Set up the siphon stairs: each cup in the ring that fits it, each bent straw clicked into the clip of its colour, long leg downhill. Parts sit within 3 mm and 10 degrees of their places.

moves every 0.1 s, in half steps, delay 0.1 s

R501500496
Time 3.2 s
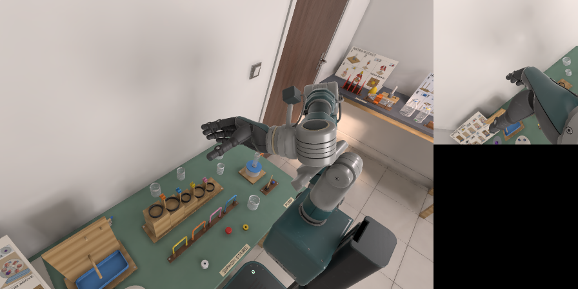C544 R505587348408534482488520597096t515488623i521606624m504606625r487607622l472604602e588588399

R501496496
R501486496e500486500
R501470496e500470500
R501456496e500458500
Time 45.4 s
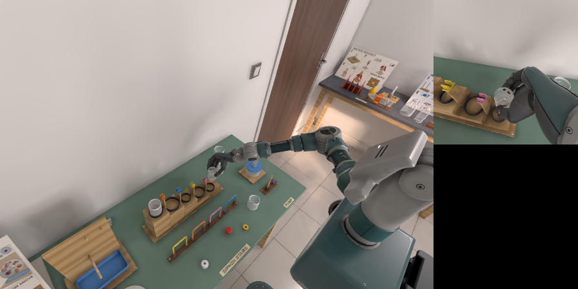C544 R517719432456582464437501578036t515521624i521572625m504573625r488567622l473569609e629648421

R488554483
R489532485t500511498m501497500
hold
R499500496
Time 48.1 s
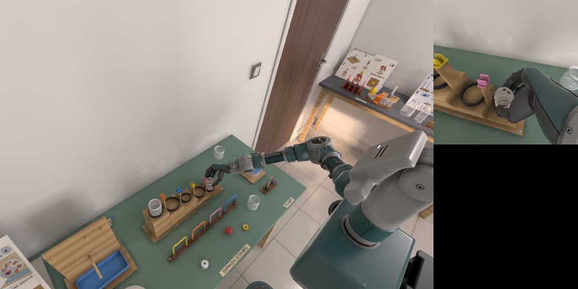C544 R515734429457583465436500577036t515522624i521572625m503573625r488567622l473569609e624660418

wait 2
Rt500507499i500495499m500498500
Rt500502500i500499500m500499500
R499500498t500499500i500501500m500501500r500501500l500501500
Rt500499500i500502500m500501500r500502500l500502500
Rt500498500i500502500m500502500r500503500l500503500
Rt500498500i500503500m500503500r500503500l500503500
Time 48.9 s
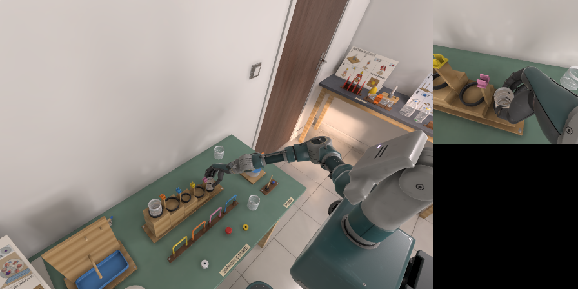C544 R515734429457583465436500577039t515519624i521574626m503574625r488568622l473570609e624660418

Rt500494500i500505500m500506500r500508500l500508500
Rt500495500m500504500r500511500l500511500
Rm501503500
hold
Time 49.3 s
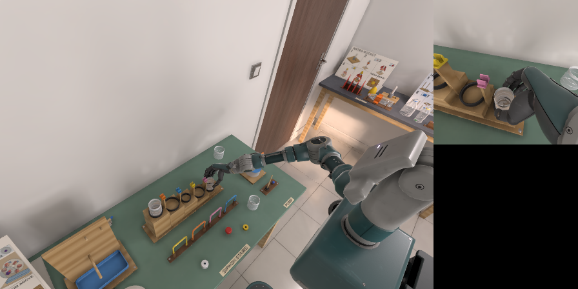C544 R515735429457583465436500577049t515514624i521579626m503579625r488578622l472580609e624660418

R501490496t500497500i500503500m501502500r500504500l500503500
R501468496t500497500m500503500
R504448499i500503500l500502500
R510444509500506500500t500496500i500504500m500504500r500504500l500503500
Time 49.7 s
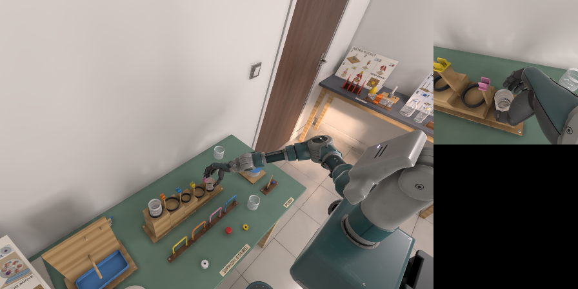C544 R515731429457583465436500577055t515512624i521582626m504582625r488582622l472584609e625659419

R518454519500514500500
R524468527500526500500
R527480532500534500500
R530488536500538500500l500501500
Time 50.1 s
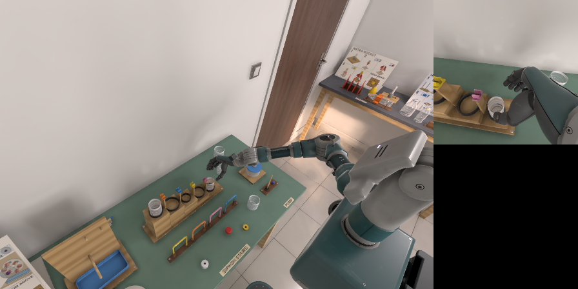C544 R519722434453583471447500585061t515509624i521585626m504585625r488586622l472587609e631656419

R529492540500538500500e518510492
R529496540498540500500e514506495
R530498538500540500500
R530502536500538500500
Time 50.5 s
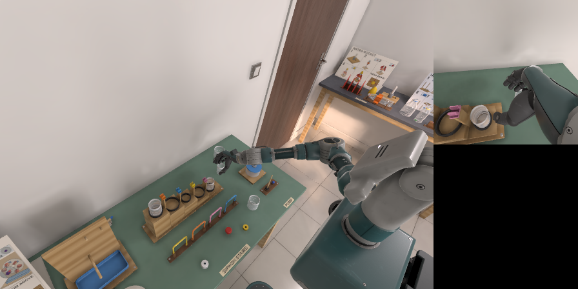C544 R525721445446583486476500597062t515508624i521585626m504585625r488586622l472588609e636659417

R530506536500538498500
R528512538500538498500
R524518535500536500500
R523522533500530500500
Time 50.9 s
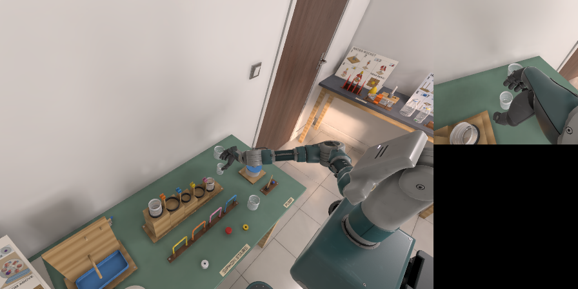C544 R530722452445583499499500600062t515508624i521585626m504585625r488586622l472588609e636662416

R520522526500520498500
R511510513
R504502501500502500500
hold
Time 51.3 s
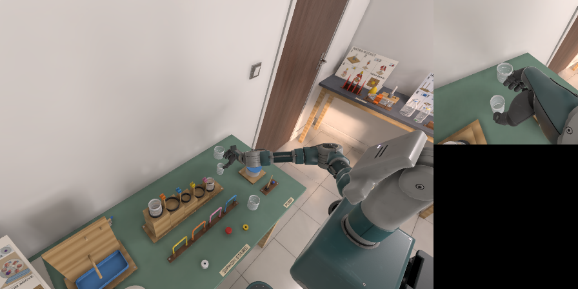C544 R534726457445583506511500599062t515508624i521585626m504585625r488586622l472588609e635664415

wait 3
R499500498
hold
hold
R492518498
R484536498t500503500i500498500m500497500r500497500l500496500e476516498
R482544498500502500500i500499500m500499500r500496500e472520497
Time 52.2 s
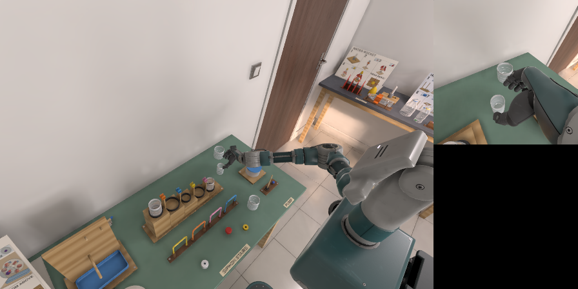C544 R533727457445583506511500599062t515508624i521585626m504585625r488586622l472588609e634665415

R486536499t500508500i500497500m500498500e476518496
R490532498t500501500i500501500
R492526498t500504500i500497500m500498500
R497516497t500499500i500498500
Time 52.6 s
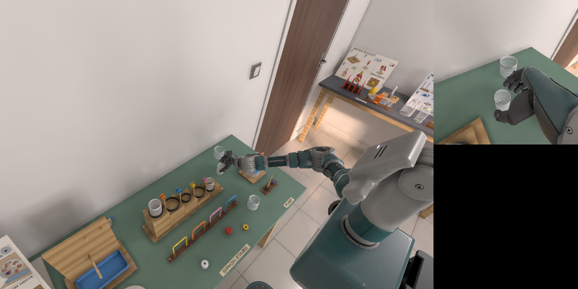C544 R530736458445583506512501599054t515514624i521583626m504583625r488582622l472584609e629669414

hold
R500498498
Rt500502500i500497500m500497500r500497500l500496500
Rt500508500i500492500m500492500r500492500l500490500
Rt500512500i500488500m500488500r500488500l500486500
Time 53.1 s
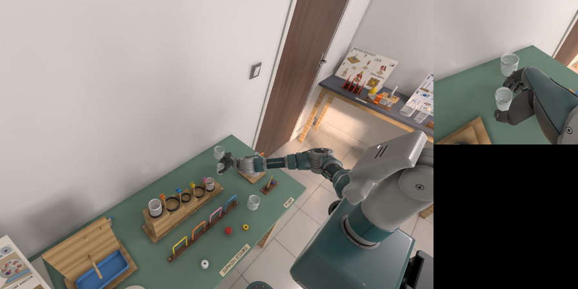C544 R529738458445583506512500599053t515513624i521581626m504581625r488582622l472583609e628670413

Rt500511500i500488500m500488500r500488500l500488500
Rt500509500i500494500m500495500r500494500l500494500
Rt500500499i500498500m500500499r500494500l500497500
Rt500505499i500497499m500500499
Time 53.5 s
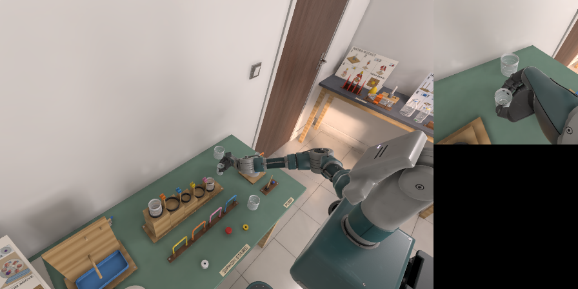C544 R529738458445583506512500599033t515522625i521570626m504570626r488568622l472569609e628670413

Rt501509497i500494498m500498499
Rt501512497i500493498m500497499
hold
Rt501511498i499492498m500495499r500499500l500498500
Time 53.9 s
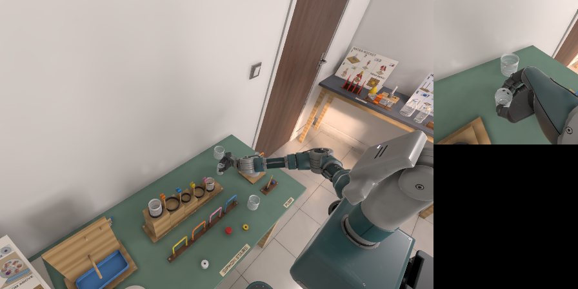C544 R529738458445583506512500599032t515523624i521570625m504571625r488565622l472568609e628670413

hold
hold
R494470492502498500500
R487440484502494500500
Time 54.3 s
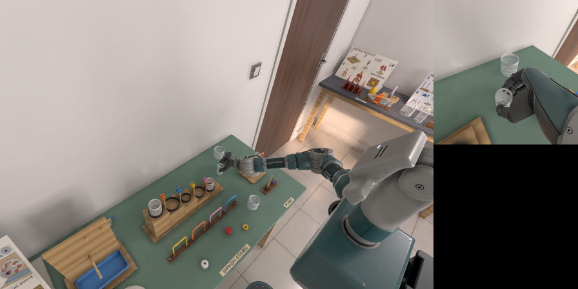C544 R529738458445583506512500599031t515523624i521570625m504569625r488564622l472566609e628670413

R477420469500484500500
R466420454500474500500e506460516
R459420448500466500500
R456424446500462500500
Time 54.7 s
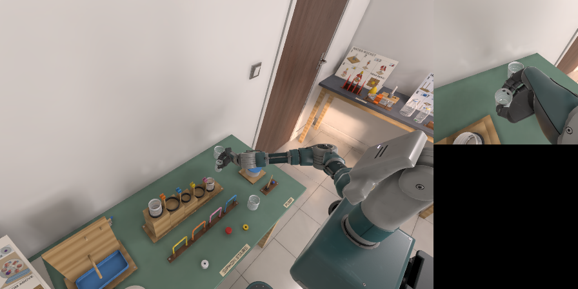C544 R525724452445583501502500600031t515523624i521570625m504569625r488564622l472566609e630665416

R456426444500460500500
R453426441500460500500
R453428441500460500500
R450432438500460500500e476464515
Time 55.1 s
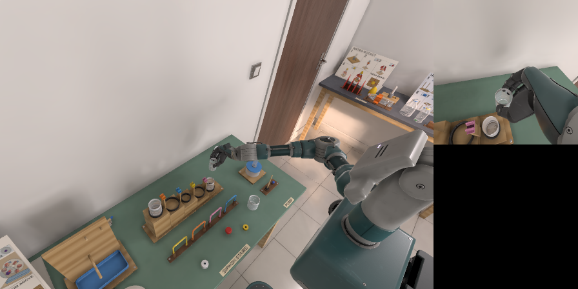C544 R516709440447583486475500597031t515523624i521570625m504569625r488564622l472566609e629658419

R448436435500462500500e472466514
R447438433500462500500e464468512
R445446431500462500500e456472510
R444452428500462500500
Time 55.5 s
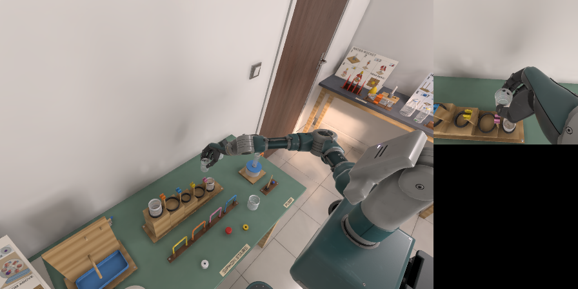C544 R506696427453584472449500586031t515523624i521570625m504569625r488564622l472566609e623651421

R441466423500462500500
R439480423500462500500
R442504426500470500500
R450526436502480500500
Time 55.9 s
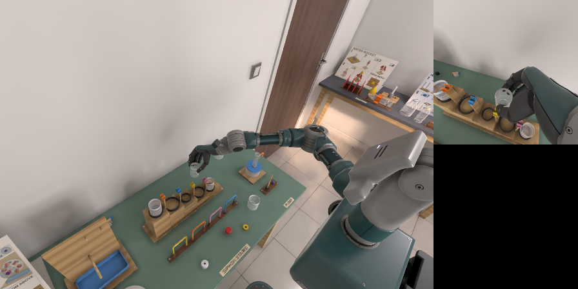C544 R494689412463584460428501569031t515523624i521570625m504569625r488564622l472566609e612648422

R470554455500490500500e464526489
R487572478e482532489
R498582491e493540488
R499582496e493544486
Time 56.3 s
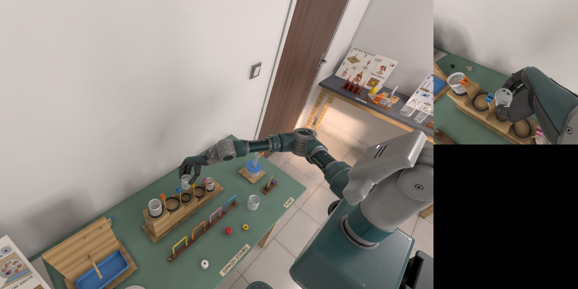C544 R487699403467584456421501562031t515523624i521570625m504569625r488564622l472566609e603652420

R497570495e493534488
R497554495
R500530498
hold
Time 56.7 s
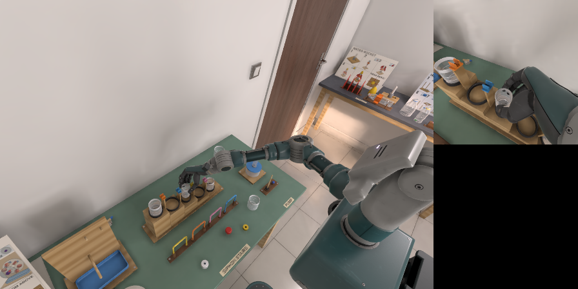C544 R486713402467584456421501562031t515523624i521570625m504569625r488564622l472566609e602659417

Rt500511498i500493499
R499498496
R499500496502500500500
R499504496504500499500
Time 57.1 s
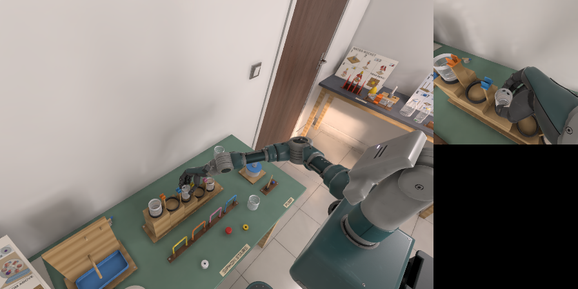C544 R486715403466584456421501562031t515523624i521570625m504569625r488564622l472566609e602660417

R497506497505500497500
R497508497
R499510498502500499500
R501512496
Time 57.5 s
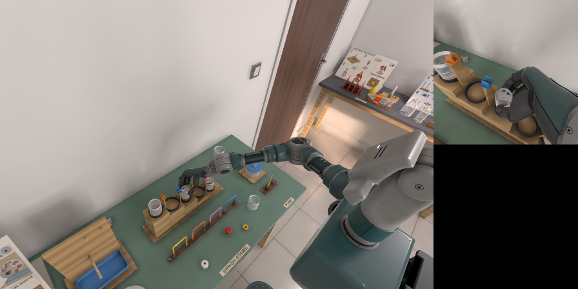C544 R486716403467585458421500562031t515523624i521570625m504569625r488564622l472566609e601661417

R501512496
R500512498
R500512498
R500512498
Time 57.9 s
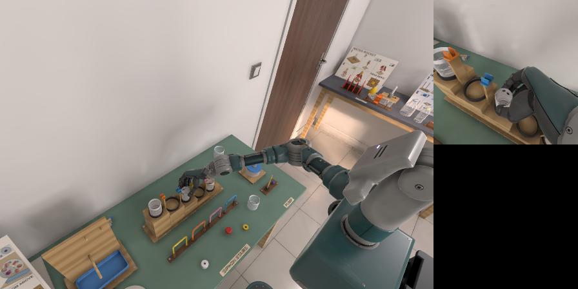C544 R486719402468585459421500562031t515523624i521569625m504569625r488564622l472566609e601662416

hold
R501504496
hold
hold
R500500498
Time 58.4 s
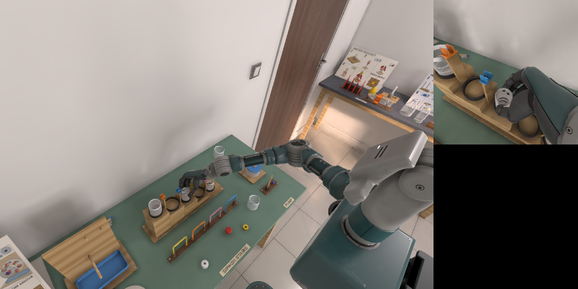C544 R486720403468585459421500562031t515523624i521569625m504569625r488564622l472566609e601663416

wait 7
Rt500509498i500494499
Rt500504500i500498500m500499500
Rt500499500i500501500m500501500
Rt500499500i500501500r500501500l500501500
Rt500499500i500502500m500502500r500503500l500503500
R499498496t500498500i500502500m500503500r500504500l500504500
Rt500496500i500505500m500505500r500506500l500506500
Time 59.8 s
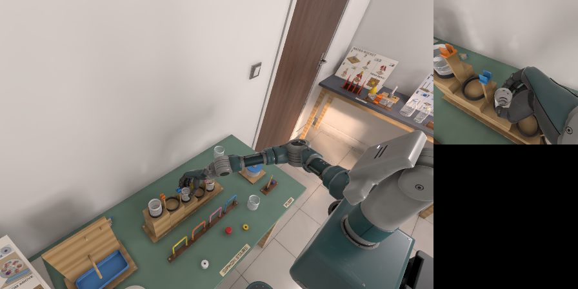C544 R486720403468585459421500562035t515521624i521571626m504571625r488565622l472567609e601663416

Rt500495500i500505500m500505500r500511500l500511500
Rm500504500r500510500
Rt500498500l500507500
hold
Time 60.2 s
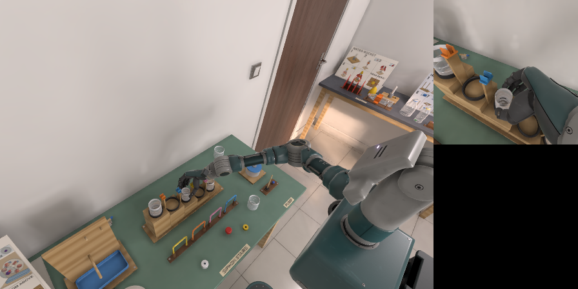C544 R486720403468585459421500562044t515517624i521577626m504576625r488576622l472577609e601663416

hold
R500498498i500501500m500501500
R500478498t500497500i500503500m500503500r500503500l500503500
R501454496t500499500i500501500m500501500r500501500l500501500
R507432496500498500500t500494500i500506500m500506500r500506500l501503500
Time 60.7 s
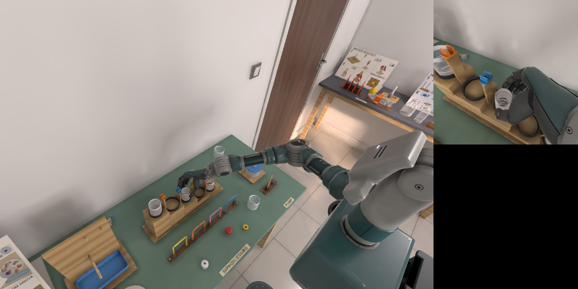C544 R486719403468585459421500562047t515516624i521578626m504578625r488579622l472581609e601662416

R519424499500496500500t500490500i500510500m500510500r500510500l500509499
R549434502502490499500t500487500i500513500m500513500r500513500l500512498
R583454505505484495500e573456521
R606480506507478496500e591458517
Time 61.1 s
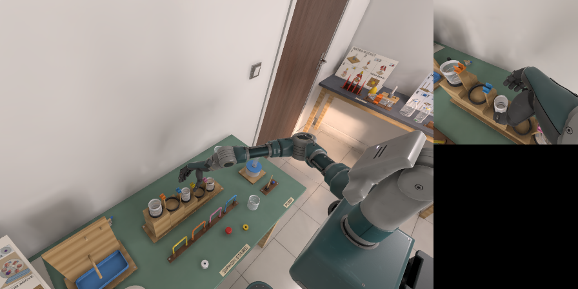C544 R491705403469586459419500559067t515506624i521588626m504588625r487589622l472590608e607655419

R612498506507478496500
R610512505505478495500
R609518503505476495500
R608526505507476496500
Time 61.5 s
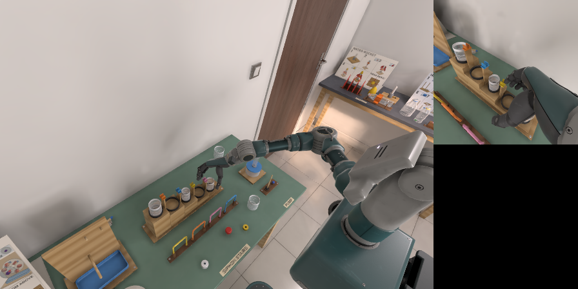C544 R513703405478588459412500547076t515501624i521592626m504592625r487593622l472594607e626648422

R610530505507478496500
R608532505507478496500
R606534504507478496500
R604538504507478496500
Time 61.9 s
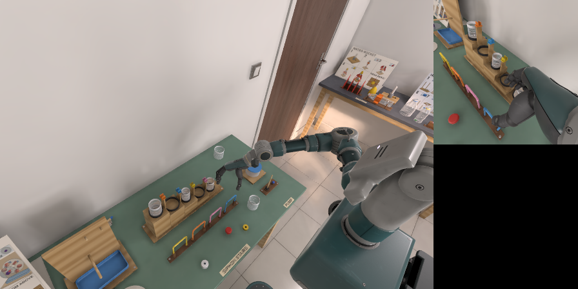C544 R536709406487591461405500532076t515501624i521592626m504592625r487593622l472594607e645646418

R602540503507478498500
R598542504507478498500
R590544504507480498500
R572544502505486497500
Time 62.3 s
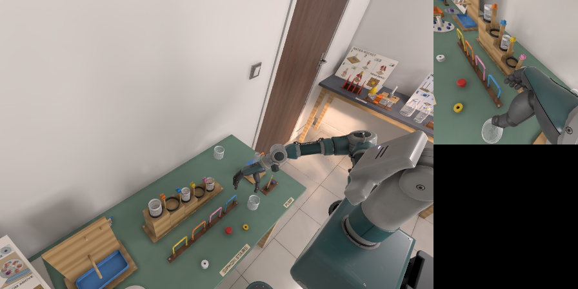C544 R558717407494593464401501517076t515501624i521592626m504592625r487593622l472594607e659643412

R551540501
R529526499
hold
hold
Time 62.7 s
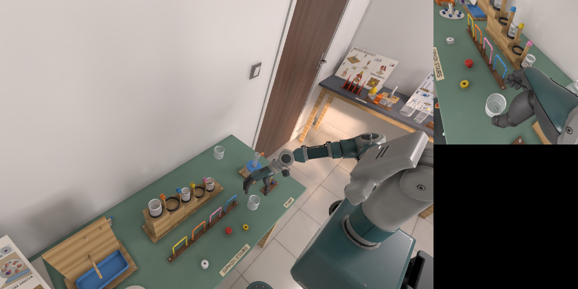C544 R569725408497594465401501511076t515501624i521592626m504592625r487593622l472594607e664643409

R499498498502500500500
hold
hold
R498522491
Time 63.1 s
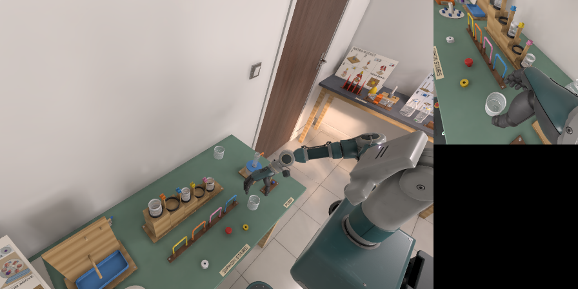C544 R570725408497594466401501511076t515501624i521592626m504592625r487593622l472594607e665643409

R497544487t500503500i500499500m500497500r500498500l500497501e483514508
R498554485t500504500i500497500m500496500r500496500e477518511
R497546487m500497500l500498501
R499540487500498500500t500503500i499500500
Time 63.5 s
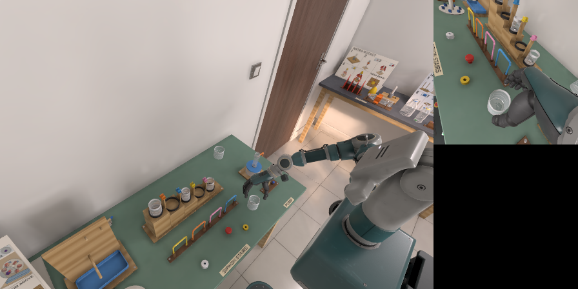C544 R569732407497594465401501511072t515503624i521591626m504590625r488591622l472592608e662645410

R499532489t500508500i500498500m500498500
R500518494t500501500i500501500m500499500
R499506496t500498500i500499500l500499501
Rt500496500m500501500
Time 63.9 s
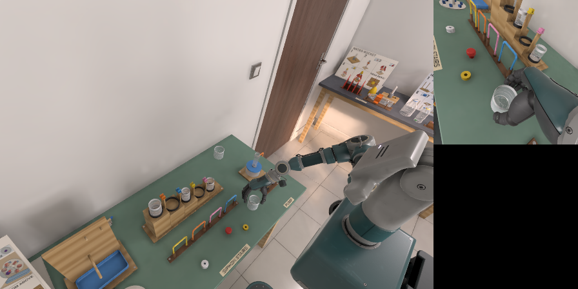C544 R569739405497594465401501510065t515509624i521589626m504588625r488589622l472591608e659648411

Rt500503500m500497500r500498500l500494501
Rt500510500i500494500m500491500r500492500l500490500
Rt500512500i500490500m500488500r500489500l500491500
Rt500511500i500490500m500488500r500489500
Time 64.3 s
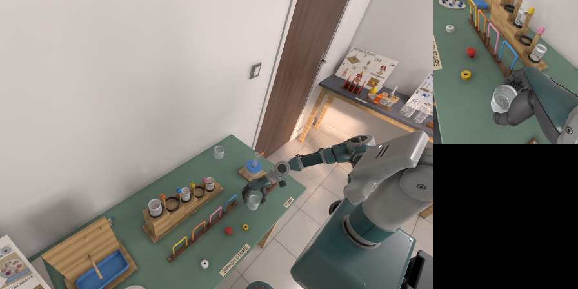C544 R569739405497594465401501510058t515512624i521586626m504583625r488585622l473582611e659648411

Rt500503500i500490500m500495500r500495500
Rt500501500i500501500m500500499r500497500l500499500
Rt500506499i500501499m500499499
Rt500512498i500500499m500498499
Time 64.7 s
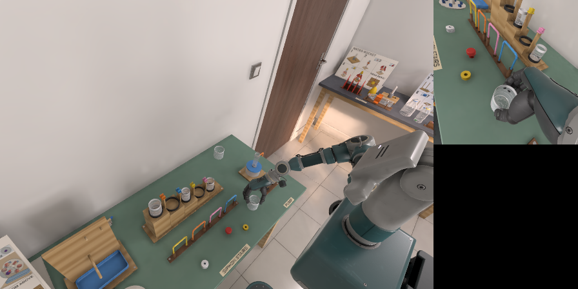C544 R569739405497594465401501510048t515514625i521578626m504578626r488577622l473579610e659648411

Ri500497499
Rt500511499i500494500m500492499r500497499l500497500
Ri500493500l500496500
Rr500497500
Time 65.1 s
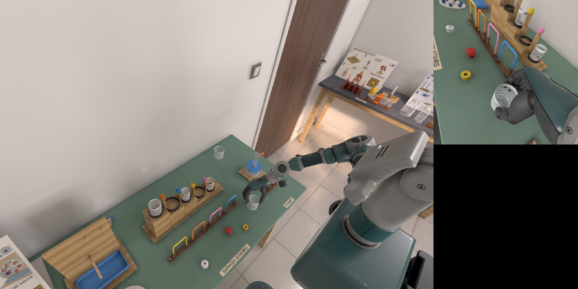C544 R569739405497594465401501510045t515518624i521579625m504579625r488575622l473578610e659648411

Rt500511498m501493499
R499494498i500496499
R497470497500502500500
R490440499500506500500
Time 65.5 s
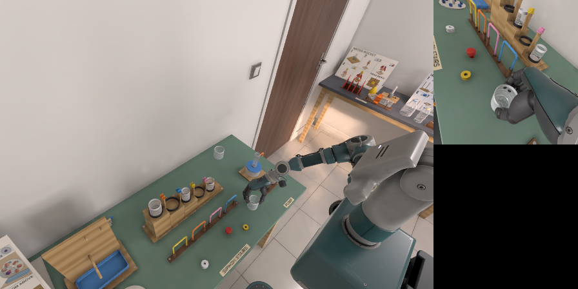C544 R569739405497594465401501510045t515518624i521578625m504578626r488573622l473575610e659648411

R477414500500512500500
R464402503500516500500
R453400505500522500500
R445402505500524500500
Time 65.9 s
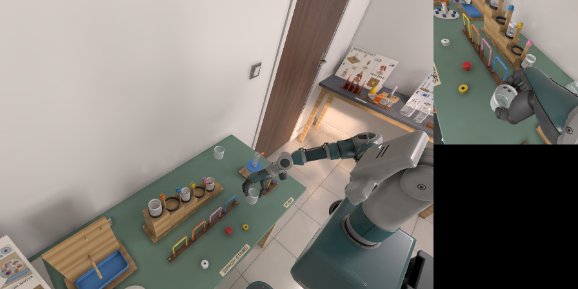C544 R565723406495594466402501518045t515518624i521578625m504578626r488573622l473575610e663643410

R436408507500526500500
R428414507500526500500
R419424509500528500500
R411434510500528500500e434498533
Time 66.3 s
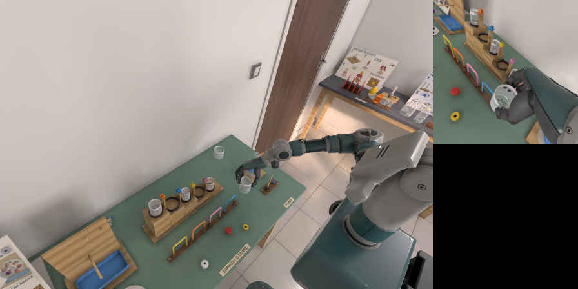C544 R552705408489594468406501535045t515518624i521578625m504578626r488572622l473575610e659640412

R404450511500526500500
R398464511502526500500
R394480512502528500500
R394492512500528500500
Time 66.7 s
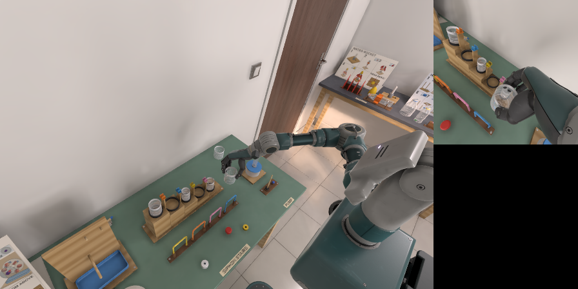C544 R532694412483594471415501552045t515518624i521578625m504578626r488573622l473575610e643641419

R398506511500526500500
R404516511502524500500e405520507
R417528510502516500500e415518501
R432538508502508500500
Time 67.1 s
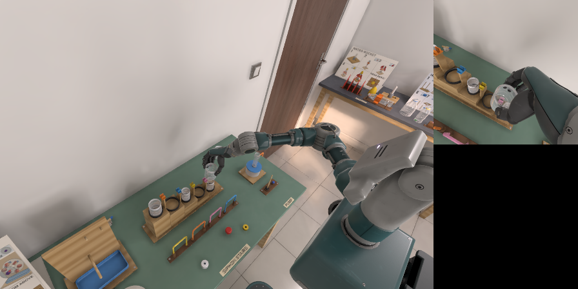C544 R511695415478594474426501567045t515518624i521578625m504578626r488572622l473575610e621645422

R462546503
R486546499500502502500
R500530498
hold
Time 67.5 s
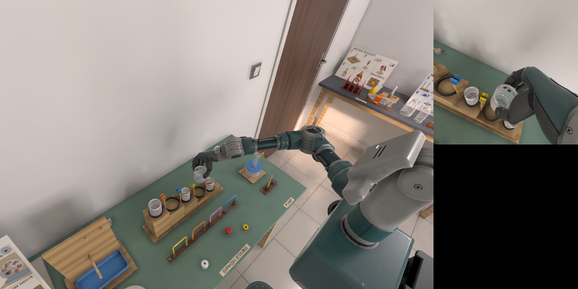C544 R501703417477594475428501570045t515518624i521578625m504578626r488573622l473575610e612650422

R500500498502500500500
hold
hold
R495500488505500497500
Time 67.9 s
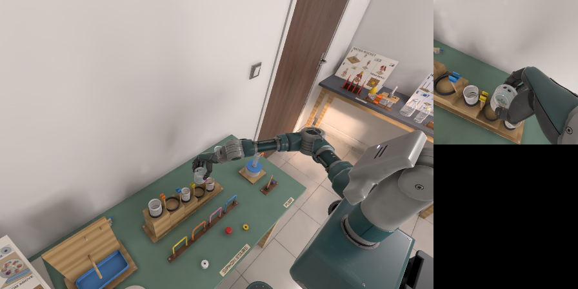C544 R501705417476594476429500570045t515518624i521578625m504578626r488572622l473575610e612651421

R490500481508500494500
R490504481
R496512491
R500532498
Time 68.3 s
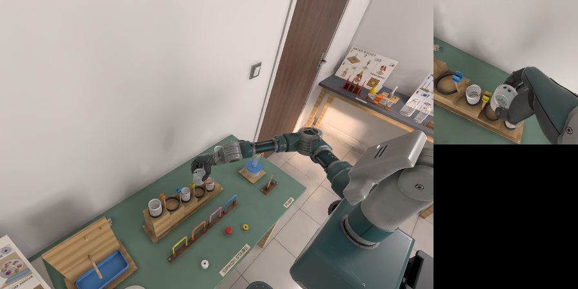C544 R500705415479595479429500570045t515518624i521578625m504578626r488572622l473575610e609651421

R500548498
R501562496e494524492
R501562496
R500556498
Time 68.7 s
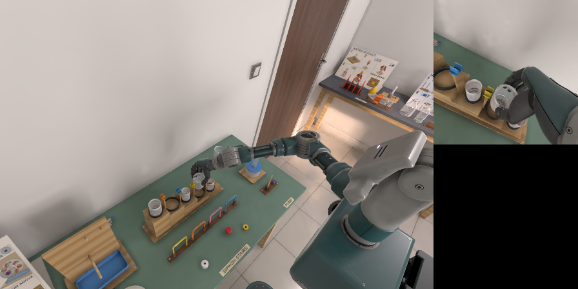C544 R500714415479595479429500570045t515518624i521578625m504578626r488572622l473575610e608655420

R503546497
R502526499
hold
hold
